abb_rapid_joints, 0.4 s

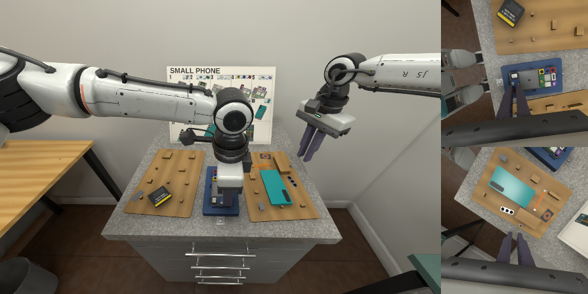R joints 117 40 -122 82 -68 80 -81, 531 -274 67, 0 0 -100, 90 44 0, 14. L joints 106 10 -102 98 105 -79 -6, 391 -18 39, 0 0 -100, 100 -1 0, 9. Torso joints 311. Base. Head 0 40. Camera 155 0 419, 76 0 -64, 0 -100 0
T_ROB_R: MoveAbsJ [117.3,39.9,-121.9,82.4,-67.6,80.1,-81.3], vmax, fine, tool0;
T_ROB_R: g_MoveTo 14.4;
T_ROB_L: MoveAbsJ [106.5,9.9,-101.7,98.2,105.2,-79.2,-5.6], vmax, fine, tool0;
T_ROB_L: g_MoveTo 9.3;
Set_torso [310.6];
Set_base [0.0,0.0,0.0];
Set_head [0.0,40.1];

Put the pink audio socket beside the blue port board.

T_ROB_R: MoveAbsJ [117.2,39.9,-121.9,82.3,-67.6,80.1,-81.4], vmax, fine, tool0;
T_ROB_L: MoveAbsJ [106.0,9.8,-102.0,98.3,104.6,-78.8,-5.5], vmax, fine, tool0;
T_ROB_L: g_MoveTo 8.4;
Set_head [0.1,40.1];
